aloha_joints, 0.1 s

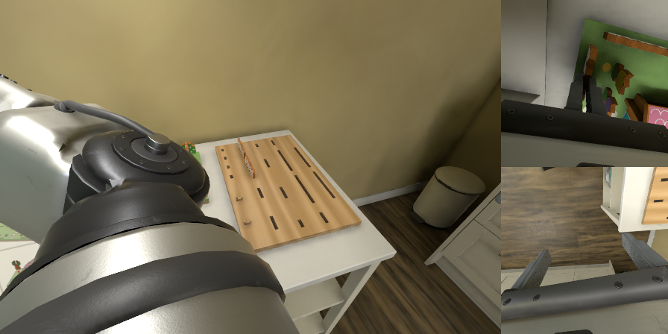R joints 115 5 -89 81 114 -97 77, 401 46 347, 0 0 -100, 0 100 0, 110. L joints 60 139 -122 96 117 -39 -72, -68 608 58, 0 0 -100, 16 99 0, 7. Torso joints 405. Base. Head 64 39. Camera 77 77 519, 34 70 -63, 90 -44 0
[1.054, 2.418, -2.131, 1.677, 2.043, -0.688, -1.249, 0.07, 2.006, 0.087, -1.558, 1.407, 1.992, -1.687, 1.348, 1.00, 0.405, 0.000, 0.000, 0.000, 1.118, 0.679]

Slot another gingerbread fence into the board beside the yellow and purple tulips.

[1.055, 2.418, -2.135, 1.679, 2.041, -0.684, -1.249, 0.00, 2.006, 0.087, -1.558, 1.407, 1.992, -1.687, 1.348, 1.00, 0.405, 0.000, 0.000, 0.000, 1.118, 0.679]
